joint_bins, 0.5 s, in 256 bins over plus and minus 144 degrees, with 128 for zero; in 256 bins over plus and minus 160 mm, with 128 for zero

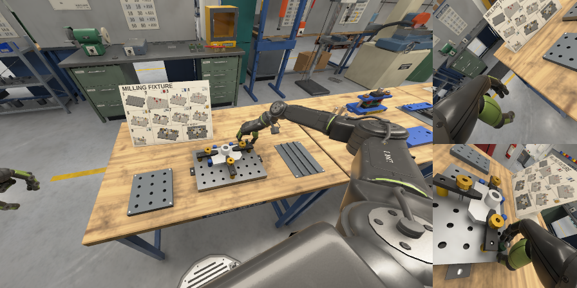R joints 70 65 -85 75 118 -52 -60, 516 -371 44, 0 1 -100, 57 82 1, 28, tips 14 26 124, 24 69 125, 6 68 125, -10 42 59, -21 39 53. L joints 96 81 -97 97 97 -52 -10, 486 406 163, -1 0 -100, -91 42 1, 39, tips 15 -20 124, 24 -74 125, 6 -74 125, -10 -40 66, -21 -39 59. Torso joints 465. Base. Head -23 46. Camera 97 -31 575, 64 -27 -72, -39 -92 0

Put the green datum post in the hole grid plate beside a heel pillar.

131 130 129 131 125 125 132 73 128 129 129 128 128 128 128 128 128 128 127 130 128 128 130 128 128 128 128 128 128 128 105 128 128 128 128 128 128 128 128 128 128 128 128 128 128 128 128 128 128 128 128 128
